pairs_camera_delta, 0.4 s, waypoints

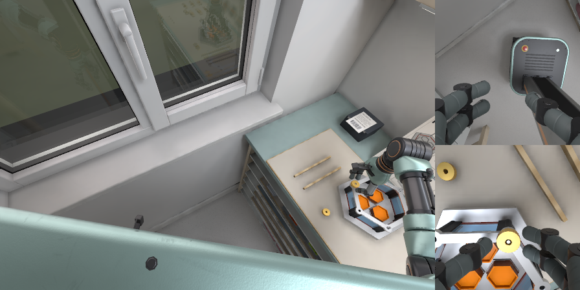R 511 139 755, 0 52 86, 10 -85 51, 32, tips 0 -25 145, 12 24 146, -12 24 147. L -225 330 641, 0 52 86, 99 13 -8, 38, tips 0 28 146, 12 -27 147, -12 -27 147. Base. Camera 826, 0 -52 -86

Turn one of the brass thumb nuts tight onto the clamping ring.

R: position x=+1 y=-1 z=-1 rotation rx=+0.0 ry=-26.9 rz=-44.5 grip=-1 thumb thumb_x=+0 thumb_y=+0 thumb_z=+0 index index_x=+0 index_y=+0 index_z=+0 middle middle_x=+0 middle_y=+0 middle_z=+0 | L: position x=+0 y=+0 z=+0 thumb thumb_x=+0 thumb_y=+0 thumb_z=+0 index index_x=+0 index_y=+0 index_z=+0 middle middle_x=+0 middle_y=+0 middle_z=+0 | base forward=+0 left=+0 turn_left=+0.0
